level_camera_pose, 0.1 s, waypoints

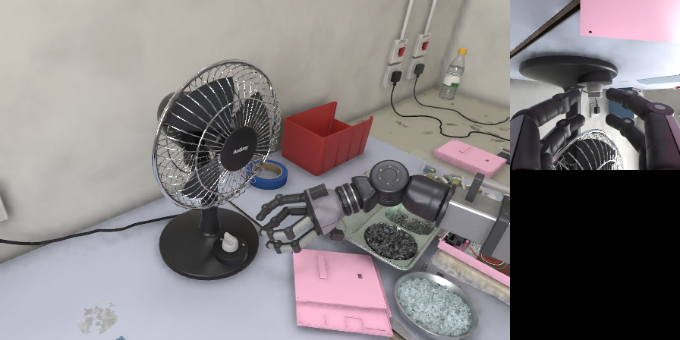R 53 482 542, -90 43 -10, 12 0 -99, 29, tips 18 -24 145, 18 21 144, -18 21 144, -18 -21 144. Camera 560, 3 54 84, 100 -6 0
R513621385410543490512500401029t500500500i500500500m500500500r500500500

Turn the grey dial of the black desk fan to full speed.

R506622386410543488513500401042t500495502i500508503m500508503r500492503
